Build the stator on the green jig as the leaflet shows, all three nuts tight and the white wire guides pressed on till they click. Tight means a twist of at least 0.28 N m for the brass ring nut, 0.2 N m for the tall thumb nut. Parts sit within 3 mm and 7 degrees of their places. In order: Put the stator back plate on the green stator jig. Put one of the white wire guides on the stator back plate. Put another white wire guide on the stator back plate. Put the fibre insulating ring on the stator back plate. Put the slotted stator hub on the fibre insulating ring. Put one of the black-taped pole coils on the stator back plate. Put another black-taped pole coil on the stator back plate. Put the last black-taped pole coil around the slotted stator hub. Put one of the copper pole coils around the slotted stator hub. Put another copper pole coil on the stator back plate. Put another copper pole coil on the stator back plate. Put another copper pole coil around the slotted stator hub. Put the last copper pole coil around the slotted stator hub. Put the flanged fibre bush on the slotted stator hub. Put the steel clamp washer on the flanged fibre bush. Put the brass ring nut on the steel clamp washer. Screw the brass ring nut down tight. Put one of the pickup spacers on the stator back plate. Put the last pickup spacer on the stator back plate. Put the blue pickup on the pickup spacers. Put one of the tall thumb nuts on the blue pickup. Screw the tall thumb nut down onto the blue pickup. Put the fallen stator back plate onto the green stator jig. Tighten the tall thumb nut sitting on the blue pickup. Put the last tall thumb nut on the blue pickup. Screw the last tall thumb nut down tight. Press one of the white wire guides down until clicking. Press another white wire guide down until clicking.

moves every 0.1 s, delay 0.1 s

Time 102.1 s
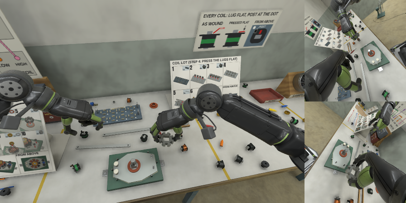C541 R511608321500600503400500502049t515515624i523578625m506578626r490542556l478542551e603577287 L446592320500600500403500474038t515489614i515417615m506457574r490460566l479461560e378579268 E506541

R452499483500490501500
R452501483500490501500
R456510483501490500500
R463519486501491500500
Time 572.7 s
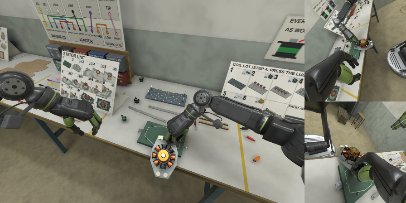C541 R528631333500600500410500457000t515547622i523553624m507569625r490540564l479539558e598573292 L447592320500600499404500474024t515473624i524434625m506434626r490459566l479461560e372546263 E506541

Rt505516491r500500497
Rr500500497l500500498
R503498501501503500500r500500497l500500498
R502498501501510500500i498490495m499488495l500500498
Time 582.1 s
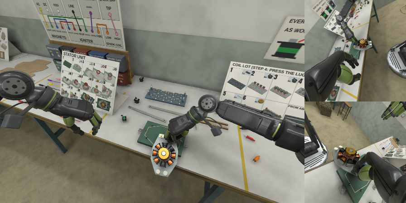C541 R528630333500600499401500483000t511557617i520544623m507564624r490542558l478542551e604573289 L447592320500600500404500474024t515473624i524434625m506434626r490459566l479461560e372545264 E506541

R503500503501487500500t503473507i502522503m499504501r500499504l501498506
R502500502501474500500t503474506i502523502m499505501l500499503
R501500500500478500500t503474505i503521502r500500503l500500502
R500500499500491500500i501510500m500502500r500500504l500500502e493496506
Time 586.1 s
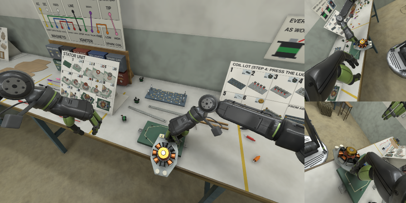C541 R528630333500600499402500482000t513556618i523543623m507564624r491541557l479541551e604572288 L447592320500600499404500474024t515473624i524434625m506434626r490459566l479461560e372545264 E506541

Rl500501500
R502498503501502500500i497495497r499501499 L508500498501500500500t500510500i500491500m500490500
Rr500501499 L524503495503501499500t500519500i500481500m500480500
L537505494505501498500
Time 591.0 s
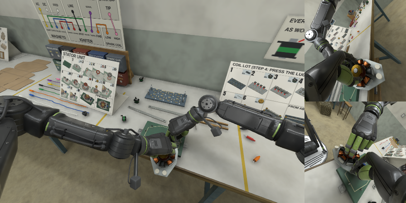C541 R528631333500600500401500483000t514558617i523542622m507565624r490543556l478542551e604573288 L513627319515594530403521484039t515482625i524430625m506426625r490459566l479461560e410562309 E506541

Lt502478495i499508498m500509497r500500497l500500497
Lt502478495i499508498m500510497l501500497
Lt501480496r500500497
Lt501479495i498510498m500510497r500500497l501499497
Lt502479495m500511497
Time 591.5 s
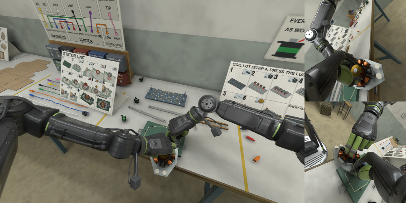C541 R528631333500600500401500483000t514558617i523542622m507565624r490543556l478542551e604573288 L512627319515594530403521484036t515479624i524430625m506427625r490460562l479461556e410562309 E506541

Lt502478495r500500497l500500498
Rt504511494i497495498 Lr500500497l500500498
Rt503501499i498502500m499493497r499499502l500499501 Lt502477494i499511497l500500498
Rt502482505i500514503m499500500r500497504l500499503 Lt502476494m499512497r500499497l500499498
Rt502469507i501524503m499505501r500498508l501497506 Lm499512496
Rt502472507i502519503m499505501r500499508l501498507 Lt502475493i498511497l500499499
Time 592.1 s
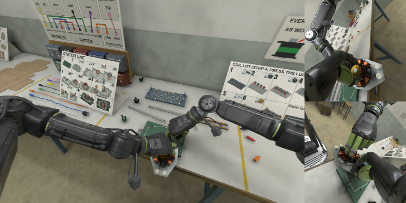C541 R528631333500600500401500483000t513556617i522546623m507566624r490541558l478541552e604573288 L512627319515594530403521484036t515479624i524431625m506427625r490459558l479460552e410562309 E506541

Rt502478504i501516501r500500506 Lt502474493m500512496r499499499l500499499
Rr499500504l500500502 Lt502472492i498512497
Rr499501503 Lt503471492i499513497m500513496r500498499
Ri500505501
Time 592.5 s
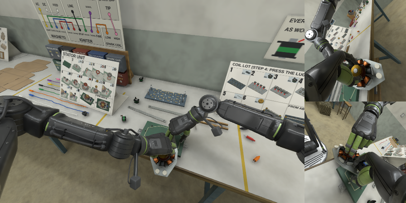C541 R528631333500600500401500484028t515526624i524566625m507571625r490540566l479539559e604572288 L512627319515594530403521484035t515480624i523431625m506428625r490458556l478459551e410562309 E506541

R499499500i500505501
Ri500505501m498499500
R497498498i500505501m498498500
R496497497t500497500i500507501m498500500
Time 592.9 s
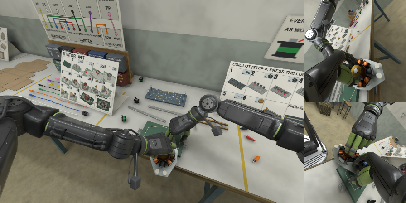C541 R528630333500600500401500484031t515524624i523568625m507572626r490540567l479539559e604572288 L512627319515594530403521484035t516480624i524431625m506428625r490457556l478458551e410562309 E506541

R495495495i501508501r500501500
R494493495t500496500i501512501m498502499 Lt501470491
R495491495i502514501m498502499r500500499
R496491495t500495500i502518501m499505499
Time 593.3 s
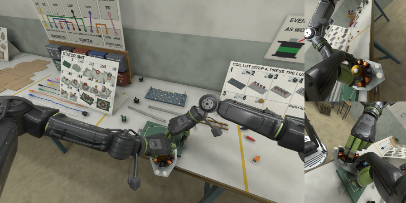C541 R527629332500600500401500484035t515521624i522569625m505573625r490541567l479539559e604572288 L512627318515594529403520484035t517480624i524431625m506429625r490457556l478458551e410562309 E506541

R497492496i502517500m500504499 L501498501t499471491
R497490497t500495500i502519500m500505499
R497489499t500496500i502518499m500503499
R498488501i501504500
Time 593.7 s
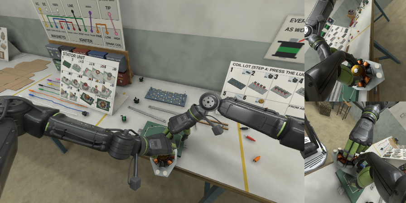C541 R527625331500600500401500484054t515516624i524587625m505582625r490541567l479539559e605570288 L512627318515594529403520484035t517480624i524431625m506429625r490457556l478458551e410562309 E506541

R500488502i499493501m501500500
R501487501i499491501
R504484501i499494500m501498500
R506483502
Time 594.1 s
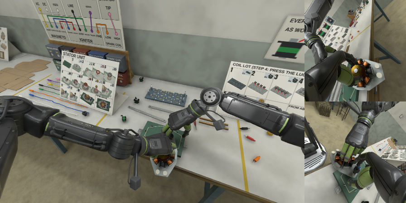C541 R527620332500600500401500484054t515514624i524582626m506582625r490541567l479539559e605568288 L512627318515594529403521484035t516480624i524431625m506429625r490457556l478458551e410562309 E506541

R505489501
Ri500499500
R500499499
Re499496502
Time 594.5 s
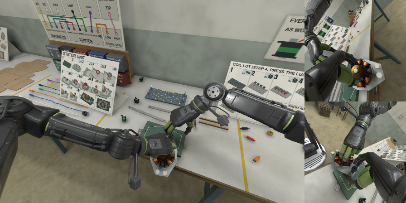C541 R529617333500600500401500484052t515514624i523581625m506581625r490541567l479539559e606567288 L512627318515594529403520484035t516480624i524431625m506429625r490457556l478458551e410562309 E506541

Lt498471491m500511496
hold
hold
hold
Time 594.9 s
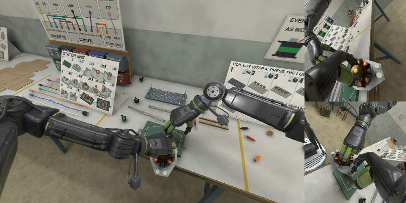C541 R528616333500600500401500484052t515514624i524580625m506581625r490541567l479539559e606565288 L512627318515594529403521484035t516480624i524431625m506429625r490457556l478458551e410562309 E506541

R508491497
R516483494
R519480493
R519481493
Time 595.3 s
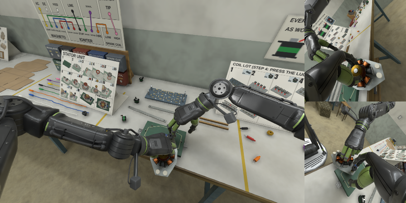C541 R533612331500600500401500484052t515514624i524580625m506581625r490541567l479539559e609564286 L512627318515594529403521484035t516480624i524431625m506429625r490457556l478458551e410562309 E506541

R519480493
R517481494
R510489496 Le497509497
Le494520493
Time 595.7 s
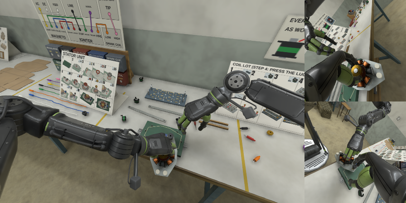C541 R540604329500600501401500484052t515514624i524580625m506581625r490541567l479539559e614560282 L512627319515594530403520484035t516480624i524432625m506429625r490457556l478458551e410562309 E506541

R500499499 Le493525491
Le494526490
Lt497471492e495527489
Le497528488
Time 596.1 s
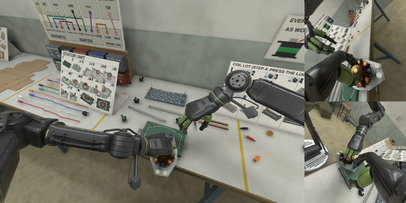C541 R541604329500600500401500484052t515514624i524580625m506581625r490541567l479539559e614560281 L512627319515594529403520484035t516480624i524432625m506429625r490457556l478458551e407572305 E506541

Le498527488
Le499527487
R507496494500504500500 L501497500e500519490
R520491486500511500500 L501495500e501507497
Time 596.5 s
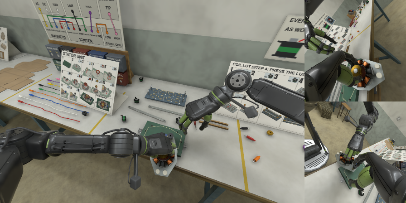C541 R541604329500600500401500485052t515514624i524580625m506581625r490541567l479539559e614560281 L512627319515594529403521484035t515480624i524432625m506429625r490457556l478458551e406584300 E506541

R529488480500515500500 L501492500
R530488478500516500500 L502488501
R529488479500517500500 L502485502500501499500
R529488480500517500500e521489459 L502484504
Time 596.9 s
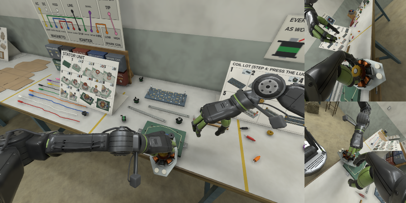C541 R553599321500600500400500508052t515514624i524580625m506581625r490541567l479539559e624558267 L512624319515594529403520484035t513480624i524432625m506428625r490457556l478458551e406585299 E506541

R528488479500516500500 L501486509498502502500t502471492m500513496
R528488479499516500500 L501489515494506505500
R529489480499516500500 L501493518491509507500t505486495i499509498m500509498
R529488481500516500500 L502493519491509507500t504494499m500507499
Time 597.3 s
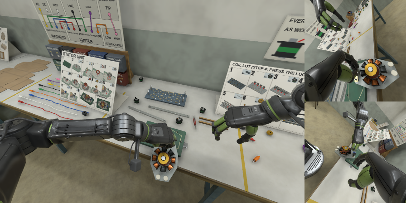C541 R566594312500600500406500533052t515514624i524580625m506581625r490541567l479539559e632554249 L513620325513597523402515489000t514452617i523443622m506441621r490457556l478458551e408579304 E506541

R520491485500512500500 L502492519491509506500t501514508i501497503m500498504r500503510l501502509
R507495492 L501492518491509506500t500513507i501497503m500498504
R500498498 L501492518491509506500t500508505i501500502m500500503
L502492518491508506500t500498501i500504500m500504501l500500502
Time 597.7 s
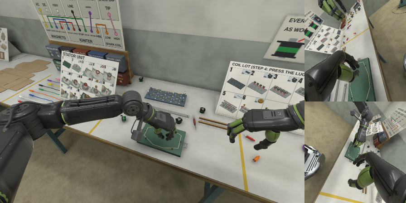C541 R573592307500600500411499546052t515514624i524580625m506581625r490541567l479539559e634553235 L514616333505600508400505502006t515463624i524442625m506441625r490460565l479461559e414570311 E506541

L502493512493506505500t500495500i500506500m500505500
L500495504497503502500t500495500i500505500m500506500
Lt500496499i499502499m500503499
Lt501485494i498507497m500508496r500500498l500500498
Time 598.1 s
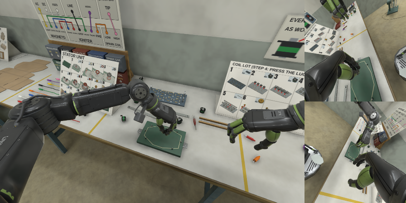C541 R573592307500600500411500545052t515514624i524580625m506581625r490541567l479539559e634553235 L515614337500600500400500509000t515458624i524448626m506447626r490460566l479461560e421567313 E506541

Lt503475489i497512495m499511494r500500497l500500497
Lt503474487i497514494m499512493r500500497l501500497
R499499500 Lr500500497l501499497
R498499500 L499500499r500500497
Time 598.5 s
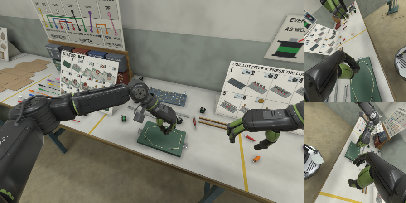C541 R573592307500600500411500545052t515514624i524580625m506581625r490541567l479539559e634553235 L515614337500600500400500509000t516454623i524449625m508449624r490460562l479461557e422568313 E506541

Lt502476488r500500497l500500498
R498498499 Lr500500497l500500498
Lm497511494l500500498
Lr500499498l500499498
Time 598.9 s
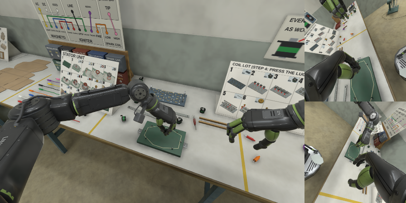C541 R572592307500600500411500545052t515514624i524580625m506581625r490541567l479539559e634553236 L515615337500600500400500509000t517454623i525449625m508449624r490460559l479460554e421568313 E506541

Ll500499498 E499504
R499499499 Lr499499499 E491522
Lr499499499l500499499 E479551
E467579
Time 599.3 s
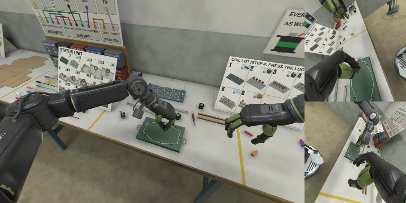C544 R571590309500600500410500544052t515514624i524580625m506581625r490541567l479539559e634552239 L512614338500600500400500507000t517453623i525449625m508450624r490459557l478459551e420567312 E505544

Lr500499499 E462592
Lr500498499 E465584
E477556
hold
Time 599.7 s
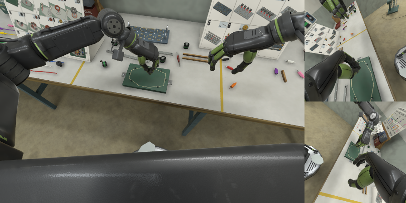C565 R558584325500600500404500530052t515514624i524580625m506581625r490541567l479539559e631545265 L496607344500600500400500492000t517453623i525449625m508450624r490457556l478458551e408560305 E496565

hold
hold
hold
hold
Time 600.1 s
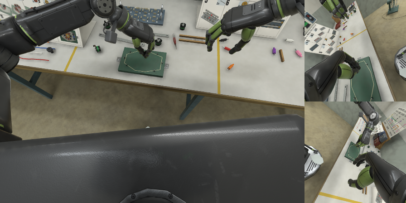C569 R556583327500600500404500527052t515514624i524580625m506581625r490541567l479539559e631545269 L493607345500600500401500489000t517453623i525449625m508450624r490457556l478458551e407560304 E494569

hold
R515501486500498500500 L482493489500502500500
R531503473500495500500 L466488478500504500500
R536503466501493500500 L460485473500505500500e465492476
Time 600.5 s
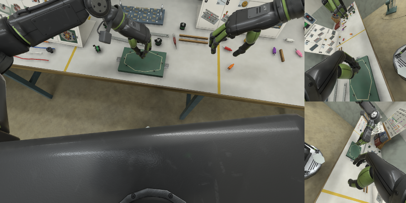C569 R560584323500600500403500525052t515514624i524580625m506581625r490541567l479539559e631544265 L488605342500600500400500491000t517453623i525449625m508450624r490457556l478458551e404559302 E494569

R536504467500493499500 L461485473500505500500e468492475
R536505469499494499500 L461485475500504500500e470493473
R536505471499494499500 L462488475499505500500e471492471
R537504470499493499500 L467494472499506500500e475497471
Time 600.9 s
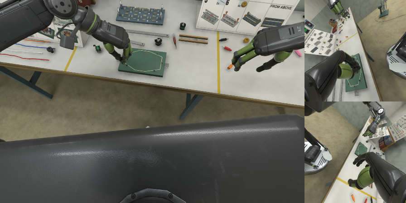C569 R577586310500600500401500515052t515514624i524580625m506581625r490541567l479539559e634543245 L471599332500600501400500498000t517453623i525449625m508450624r490457556l478458551e389556291 E494569

R535505469500493499500 L472501467499507500500e478499471
R527509468500495500500 L474504465499507500500
R518514467499495500500 L474505465500508500500
R514516467499495499500e491499471 L474505466500508500500
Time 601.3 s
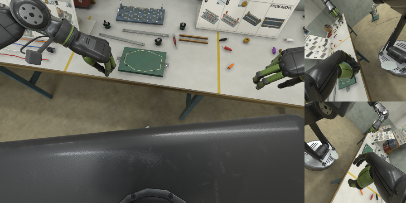C569 R590590296499600501400499506052t515514624i524580625m506581625r490541567l479539559e632541228 L459599318500600500400500508000t517453623i525449625m508450624r490457556l478458551e378555278 E494569

R514516467500496499500e489500470 L474505467499507500500
R515516467500496499500e488501471 L474504466499507500500
R514516468499495499500 L477507467499508500500
R514517467499495499500 L486523474499509500500
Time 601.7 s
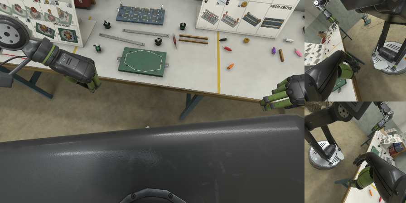C569 R597597282500600501400500499052t515514624i524580625m506581625r490541567l479539559e627541214 L448602303500600501402500519000t517453623i525449625m508450624r490457556l478458551e371553263 E494569

R514518469500496500500 L496537483500510500500
R509528478499496500500 L501544487500510500500
R504539487499497499500 L503545488500510500500
R501544490500498499500e501507501 L506546491499509500500
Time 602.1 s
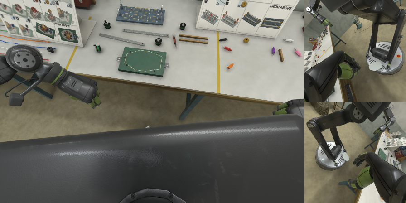C569 R601609270500600500400500493052t515514624i524580625m506581625r490541567l479539559e622541205 L446619295500600500406500534000t517453623i525449625m508450624r490457556l478458551e370557258 E494569

R501544491500498500500 L509547496500507500500e509519516
R499543494 L511548497500506500500
R498540498 L511547497500506500500
R497541500 L512548497500506500500
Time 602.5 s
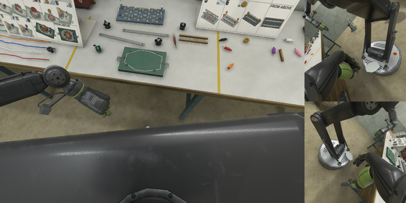C569 R601628267499600500400499491052t515514624i524580625m506581625r490541567l479539559e624543208 L450640293500600499410500544000t517453623i525449625m508450624r490457556l478458551e374565264 E494569

R497541501e509514518 L511544497501505500500e508515508
R497540501e508515519 L506526499501503500500e509513507
R497539500e508513521 L502508500
R497533500e507511521
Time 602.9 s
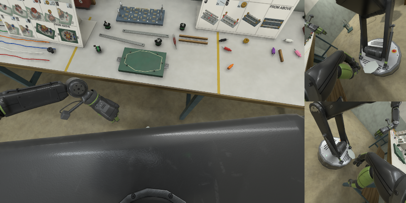C569 R600647267500600500400500491052t515514624i524580625m506581625r490541567l479539559e628549216 L454656292500600500413500550000t517453623i525449625m508450624r490457556l478458551e379575269 E494569

R497525500e510498532 L499498500
R497523500e514484553
R498517500e510487548
R499508500e503496521
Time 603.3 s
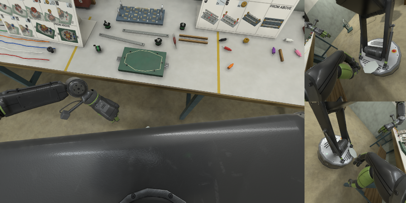C569 R599659267500600500400500491052t515514624i524580625m506581625r490541567l479539559e633548233 L454655292500600500413500549000t517453623i525449625m508450624r490457556l478458551e380575269 E494569

Re501498504
hold
hold
hold
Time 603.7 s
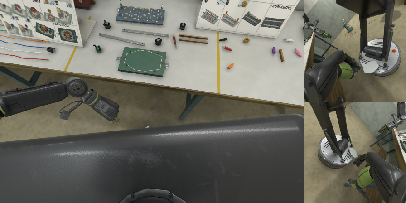C569 R599660267500600500400500491052t515514624i524580625m506581625r490541567l479539559e634547239 L454655292500600500413500549000t517453623i525449625m508450624r490457556l478458551e379575269 E494569

hold
hold
L500499501
hold
hold
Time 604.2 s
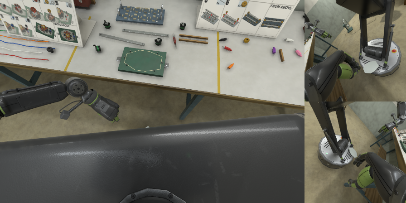C569 R599660267500600500400500491052t515514624i524580625m506581625r490541567l479539559e634547238 L454655292500600500413500549000t517453623i525449625m508450624r490457556l478458551e379575269 E494569

L499500500t501480490i496510496
Lt501482492i497507497m497508496
Lt498504501i501486502m499496500r500503504l501501501
Lt500542503i501454499m501466503r499498533l502505516
Lt501571492i498431486m500435493r497461557l500490544
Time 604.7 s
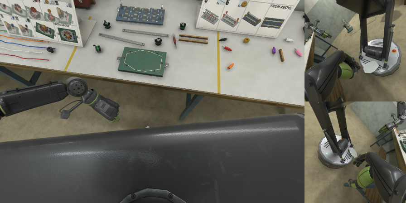C569 R599660267500600500400500491052t515514624i524580625m506581625r490541567l479539559e634547238 L454655292500600500413500549000t516453623i525446626m506449624r490458557l478458551e380575269 E494569

Lt499570483i497442481m498433484r493418543l494448549
Lt497540483i496472486m496459483r498417511l489413513
Lt499519487i497489492m497485491r501451490l493433489
Li498495496m499493495
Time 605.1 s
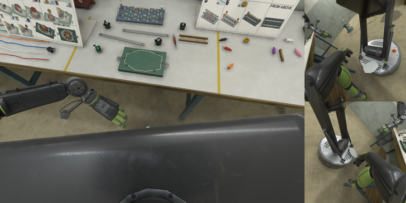C569 R599660267500600500400500491052t515514624i524580625m506581625r490541567l479539559e634547238 L454655292500600500413500549096t513529613i523375611m505376613r485386613l473407605e380575269 E494569

Lr501496497l499492491
Ll499495495
R499500500 L499501500
R499503500e500505499 L499504500e500504500
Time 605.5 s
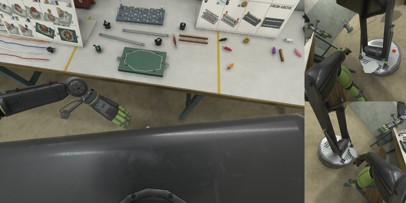C569 R599660267500600500400500491052t515514624i524580625m506581625r490541567l479539559e634547238 L454655292500600500413500549096t516537606i521370607m504370608r487370605l469376584e380575269 E494569

R499508500e500510499 L500508500e500509500
R500512499e500514499 L500512499e500513500
R500516500e500517499 L500516499e500517500
R500520500e500520501 L499520500e500520500
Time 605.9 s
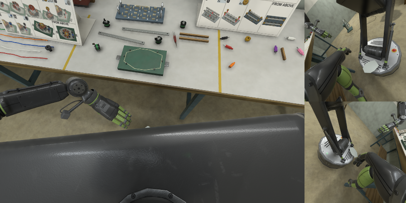C569 R599660266500600500400500491052t515514624i524580625m506581625r490541567l479539559e634547238 L454655292500600500413500549096t516537606i521370607m504369608r487370604l470376585e380575269 E494569

R499523500e500521505 L499523500e501522500
R499523500e501521507 L500524500e501522500
R499522501e500520505 L500523500e501521500
R500519500e500520500 L499520500e500520500
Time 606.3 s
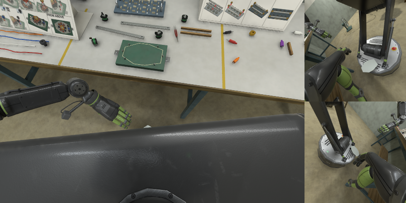C569 R599662267500600500400500491052t515514624i524580625m506581625r490541567l479539559e634547241 L454657292500600500413500549096t516537606i521370607m504369608r487370604l470376585e380576269 E494569

R500518499e500520499 L499519500e500520500
R499519499e500520500 L499519500e500520500
R499520500e500520502 L499520500e500520500
R499519501e500520500 L499519500e500520500
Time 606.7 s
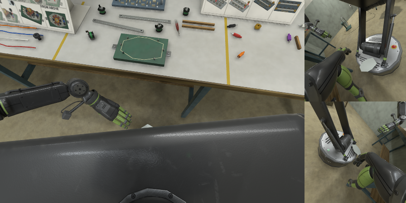C569 R599662267500600500400500491052t515514624i524580625m506581625r490541567l479539559e634547241 L454657292500600500413500549096t516537606i521370607m504369608r487370604l470376585e380576269 E494569

R500519500e500520500 L499520500e500520500
R500519500e500520499 L499519500e500520500
R499520500e500520501 L500520500e500521500
R499519500e500521498 L500519500e500521500
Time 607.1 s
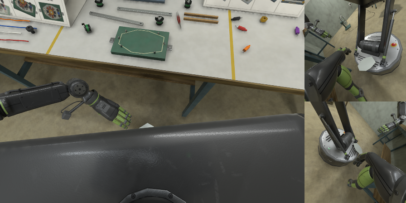C569 R599662267500600500400500491052t515514624i524580625m506581625r490541567l479539559e634547241 L454657292500600500413500549096t516537606i521370607m504369608r487370604l470376585e380576269 E494569

R500519500e500521498 L500520500e500521500
R500520500e500521501 L499521500e500521500
R499521500e500521502 L499522500e500521500
R499519501e500522497 L499520500e500520500
